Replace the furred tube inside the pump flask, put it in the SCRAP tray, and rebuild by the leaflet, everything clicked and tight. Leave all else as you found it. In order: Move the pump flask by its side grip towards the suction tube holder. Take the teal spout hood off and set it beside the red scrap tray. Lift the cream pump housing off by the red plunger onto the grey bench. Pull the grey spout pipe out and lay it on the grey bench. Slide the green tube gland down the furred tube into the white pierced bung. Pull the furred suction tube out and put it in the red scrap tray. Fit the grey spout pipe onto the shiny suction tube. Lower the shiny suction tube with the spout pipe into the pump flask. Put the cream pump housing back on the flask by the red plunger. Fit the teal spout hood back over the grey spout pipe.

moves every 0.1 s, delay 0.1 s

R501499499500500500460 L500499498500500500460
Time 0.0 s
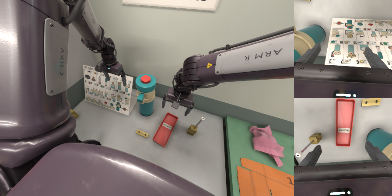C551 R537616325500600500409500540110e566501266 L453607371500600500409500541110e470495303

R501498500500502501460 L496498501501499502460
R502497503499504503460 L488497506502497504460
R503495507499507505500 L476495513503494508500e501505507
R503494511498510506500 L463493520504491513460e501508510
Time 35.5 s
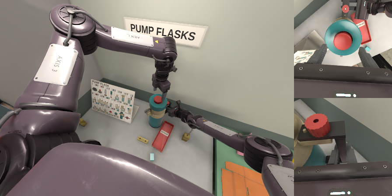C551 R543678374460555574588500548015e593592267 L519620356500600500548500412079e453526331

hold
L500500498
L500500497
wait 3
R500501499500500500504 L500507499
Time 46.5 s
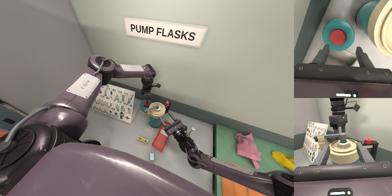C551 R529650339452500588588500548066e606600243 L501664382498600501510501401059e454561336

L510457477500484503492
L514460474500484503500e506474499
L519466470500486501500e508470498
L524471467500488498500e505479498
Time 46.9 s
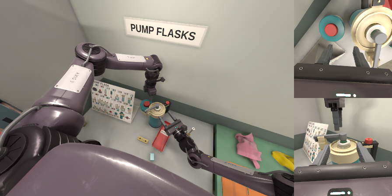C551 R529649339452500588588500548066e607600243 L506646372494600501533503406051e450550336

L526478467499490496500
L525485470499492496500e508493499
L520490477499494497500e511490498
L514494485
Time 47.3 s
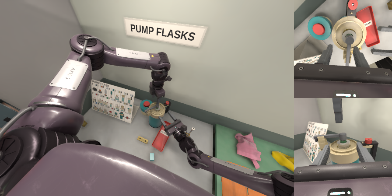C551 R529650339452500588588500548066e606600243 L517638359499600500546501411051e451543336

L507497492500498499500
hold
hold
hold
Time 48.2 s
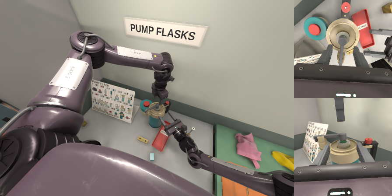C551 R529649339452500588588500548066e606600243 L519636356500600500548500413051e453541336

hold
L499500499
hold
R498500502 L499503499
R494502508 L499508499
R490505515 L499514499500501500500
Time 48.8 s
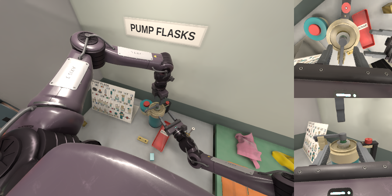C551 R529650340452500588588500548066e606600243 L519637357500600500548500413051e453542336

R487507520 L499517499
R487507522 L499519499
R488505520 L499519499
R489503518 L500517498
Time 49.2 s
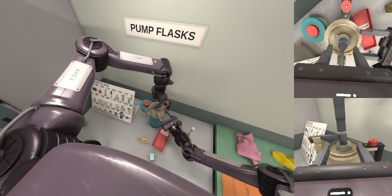C551 R524653348452500588588500548066e600604248 L519645357500600500548500412051e454546336

R490501517 L500514498
R491500515 L499510498
R492499513 L499505499
R494499509
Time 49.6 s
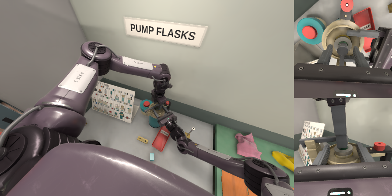C551 R519654356452500588588500548066e593606253 L519651356500600500548500412051e455549336

hold
hold
R501499498501500501492 L500498498500500500492
hold
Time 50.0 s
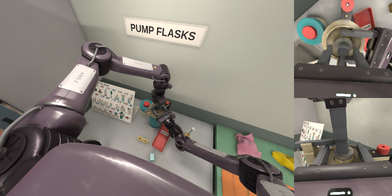C551 R518654359452500588588500548066e592606255 L519652356500600500548500412051e455550336

R500499499500500500500
hold
R500499499500500500492 L500500499500500500492
hold
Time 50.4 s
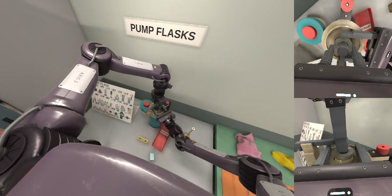C551 R518654359452500588588500548058e591607255 L519652356500600500548500412043e455549336

R500499499500500500492 L500499498500500500492
hold
L500499499500500500492
hold
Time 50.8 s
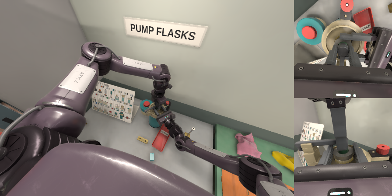C551 R518654359452500588588500548047e591607255 L519652356500600500548500412027e455549336

R500499498500500500492
hold
L499499498501500500492
hold
hold
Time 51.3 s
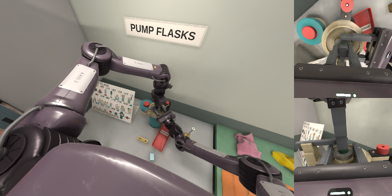C551 R518654359452500588588500548046e591607254 L519652356500600500548500412025e455549336

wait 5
R500502498
R501504498 L500499499
R501507497 L500496499
R501509497 L500493499
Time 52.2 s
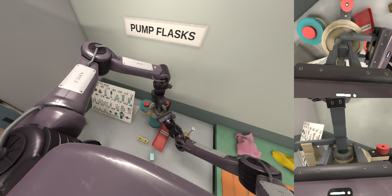C551 R518654359452499588588500548046e591607255 L519652356500600500548500412025e455549337

L500492500
L500491500
L500487500
L499483500
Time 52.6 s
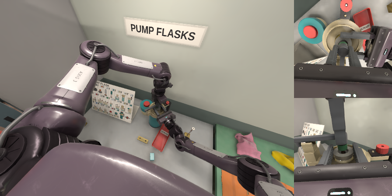C551 R518654359452498588588500548046e591607255 L519648357500600501548500412025e455548337

L499480500
L500480500
L500482499
L500485500
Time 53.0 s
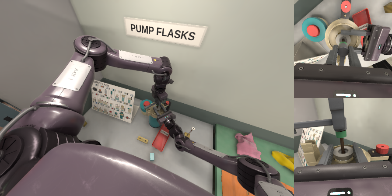C551 R518654359452498588588500548046e591607255 L519641357500600500548500412025e453544337

L499491500
hold
hold
hold
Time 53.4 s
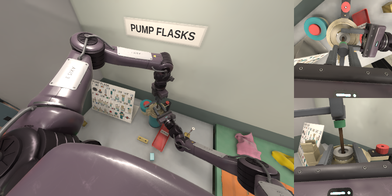C551 R518654359452498588588500548046e591607255 L519636357500600500548500412025e452542336

R500509497
hold
L500500500
hold
L500500500
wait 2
R500504497
R500500497498500499511
R500499497
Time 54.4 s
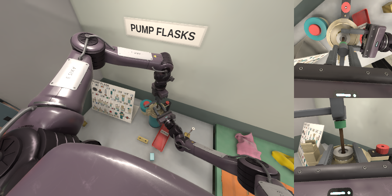C551 R518654359452498588588500548046e591607255 L519637357500600500548500412025e453542336

R500499497499500499500
hold
hold
hold
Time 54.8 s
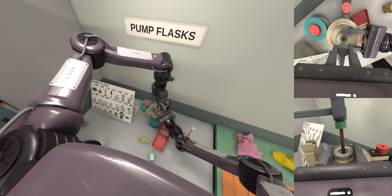C551 R518653358452499588588500548054e591607254 L519637357500600500548500412025e452542335

hold
hold
hold
hold
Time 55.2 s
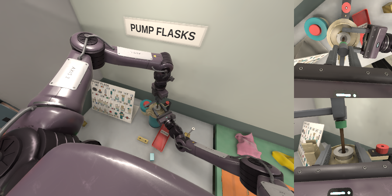C551 R518654358452500588588500548057e592607254 L519637357500600500548500412025e452542335

R499492499500500500492
R499485500
R500479500e508488505
R500477499
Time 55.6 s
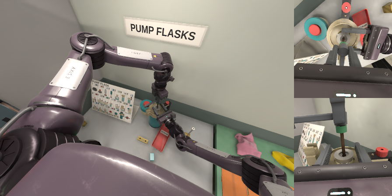C551 R518650358452500588588500548057e593605254 L519637357500600500548500412025e452542335

R500478499
R499482499501500500492
R500489499
R500497498500500500494
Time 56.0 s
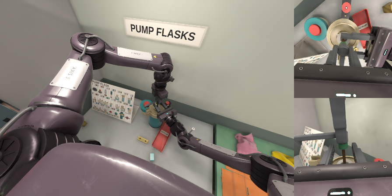C551 R518642359452500588588500548041e598601255 L519637357500600500548500412025e452542336

hold
R499499499500500500492
hold
R500499499500500500492
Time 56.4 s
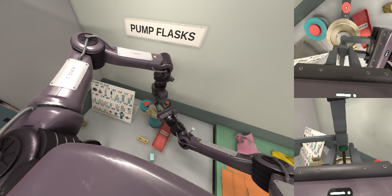C551 R518641358453500588588500547027e598600255 L519637357500600500548500412025e452542336

hold
R499499498500499500492
hold
hold
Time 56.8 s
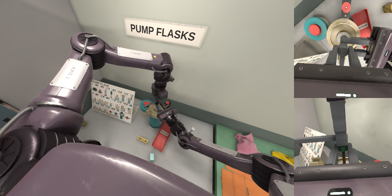C551 R518641359452500588588500548021e598600255 L519637357500600500548500412025e452542336

hold
hold
L500493499
L500487499
R500502498 L501482499
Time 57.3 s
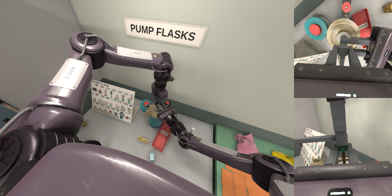C551 R518640359452499588588500548020e598600255 L519636357500600500548500412025e452542335

L501480498e504483496
L499480498e505480495
L499482498e504485496
L500484498e503492498
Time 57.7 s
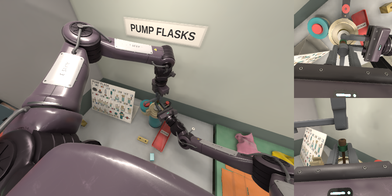C551 R518641358452500588588500548020e598600255 L519628357500600501548500412025e452535334

L499487499
L499492499
hold
R500499499
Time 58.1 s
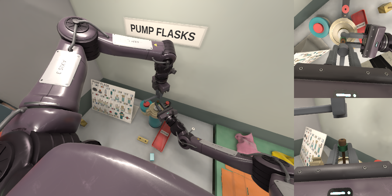C551 R518641358452500588588500548020e598600255 L519623357500600500548500412025e452532333

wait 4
L499499498
hold
hold
hold
L495499492e499497499
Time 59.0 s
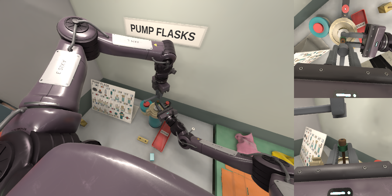C551 R518641359452500588588500548020e598600255 L519623356500600500548500412025e451532333

L488500485e491491497
L478502476e481493497
L472507468
L471518466503496498500
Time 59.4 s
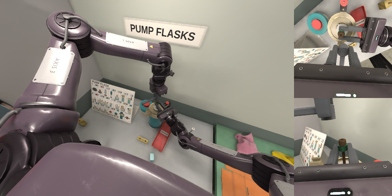C551 R518641358452500588588500548020e598600255 L514624351500600501548501412025e445530332

L475529470507491496500
L481538475510489494500
L487543480512488493500
L489545482512487493500
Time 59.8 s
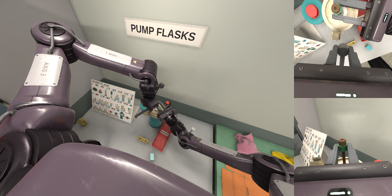C551 R518641359452500588588500548020e599600255 L504636338505599510557506418025e433536332

L490545483512487492500
L490545482512487492500e501538506
L490544479511487493500e501547503
L490543475505488496500e503548499
